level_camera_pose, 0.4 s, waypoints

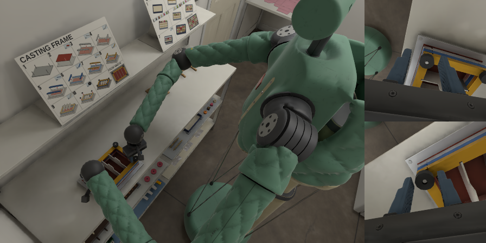R -112 1129 646, 0 100 0, -76 0 -65, 39. L -239 1095 437, 1 100 0, -87 1 50, 45. Base. Camera 2027, 9 78 62, 99 -12 0
R472782411500600500424500435039 L440774359501600500413501550045 B500500500

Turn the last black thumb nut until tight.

R472782411500600500503500400039
